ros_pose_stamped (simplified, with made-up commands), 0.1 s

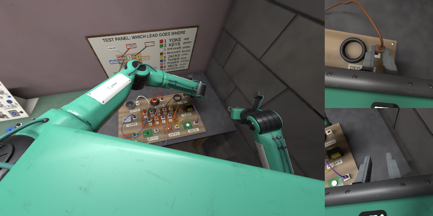R 499 -304 238, 70 0 -71, 10 -99 10, 30. L 703 -61 93, 58 25 -78, 39 -92 0, 17. Base. Camera 123 11 736, 52 11 -85, 20 -98 0
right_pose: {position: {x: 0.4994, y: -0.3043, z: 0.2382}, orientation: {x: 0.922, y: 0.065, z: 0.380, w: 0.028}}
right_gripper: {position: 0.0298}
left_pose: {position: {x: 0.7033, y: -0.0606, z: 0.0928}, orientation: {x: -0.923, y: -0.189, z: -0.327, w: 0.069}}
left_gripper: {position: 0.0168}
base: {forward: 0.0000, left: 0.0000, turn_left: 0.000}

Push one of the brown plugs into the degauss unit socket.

right_pose: {position: {x: 0.4992, y: -0.3040, z: 0.2382}, orientation: {x: 0.922, y: 0.065, z: 0.380, w: 0.029}}
left_pose: {position: {x: 0.7029, y: -0.0600, z: 0.0790}, orientation: {x: -0.924, y: -0.188, z: -0.327, w: 0.069}}
left_gripper: {position: 0.0000}
